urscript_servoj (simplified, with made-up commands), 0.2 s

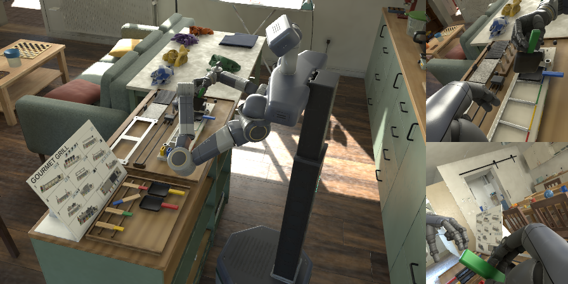R joints 49 52 -49 56 125 -94 -21, 504 -198 222, -46 84 -28, 78 53 32, 12, tips 15 34 124, 23 61 125, 6 61 126, -10 43 56, -22 42 50. L joints 36 67 -61 108 71 -80 28, 450 22 240, -14 -25 -96, -79 61 -5, 83, tips 15 3 124, 24 -96 125, 7 -96 125, -10 -40 66, -21 -39 59. Torso joints 608. Base. Camera -255 1375 1154, 32 -75 -58, -91 -41 3
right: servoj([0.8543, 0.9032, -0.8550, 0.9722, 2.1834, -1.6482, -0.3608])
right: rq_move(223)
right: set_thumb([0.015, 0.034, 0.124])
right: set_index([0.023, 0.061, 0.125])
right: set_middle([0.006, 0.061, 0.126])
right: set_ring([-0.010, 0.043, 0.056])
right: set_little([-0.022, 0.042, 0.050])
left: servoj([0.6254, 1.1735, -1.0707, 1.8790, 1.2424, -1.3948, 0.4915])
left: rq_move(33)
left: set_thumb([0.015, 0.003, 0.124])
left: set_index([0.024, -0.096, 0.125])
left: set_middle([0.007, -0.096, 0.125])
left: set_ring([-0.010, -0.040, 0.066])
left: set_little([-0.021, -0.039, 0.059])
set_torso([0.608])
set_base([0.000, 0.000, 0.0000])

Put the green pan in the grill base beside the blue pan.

right: servoj([0.8191, 0.9601, -0.8613, 0.9393, 2.1480, -1.7025, -0.4733])
right: rq_move(255)
right: set_thumb([0.019, 0.063, 0.111])
right: set_index([0.021, 0.045, 0.120])
right: set_middle([0.005, 0.045, 0.119])
right: set_little([-0.021, 0.041, 0.051])
left: servoj([0.6443, 1.2447, -1.0776, 1.9067, 1.2777, -1.4387, 0.4017])
left: rq_move(34)
set_base([0.000, 0.000, 0.0001])
